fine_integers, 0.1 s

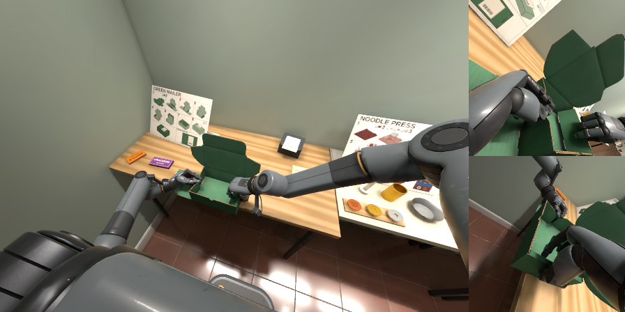R 435 109 858, 9 3 -100, 19 98 4, 10, tips 16 28 123, 25 66 124, 6 44 71, -13 41 63. L 461 300 863, 3 -100 2, -99 -3 16, 0, tips 15 -43 122, 24 -48 124, 6 -45 63, -14 -43 57. Head 18 47. Camera 125 24 1456, 65 21 -73, 31 -95 0
43484,10893,85755,2980,30442,509,1002,1584,2845,12268,2526,6601,12417,560,4391,7074,-1326,4109,6303,46091,29988,86339,12858,-10554,11223,0,1488,-4323,12232,2355,-4800,12405,560,-4499,6315,-1357,-4297,5654,3123,8198

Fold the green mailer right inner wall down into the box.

43579,10900,85109,2982,30491,329,27,1627,3603,12166,2431,5714,12228,560,4391,6779,-1326,4109,6008,46024,30057,85803,12887,-10527,11203,0,2116,-6958,10892,2161,-2066,10730,560,-4502,6305,-1348,-4306,5657,3115,8198
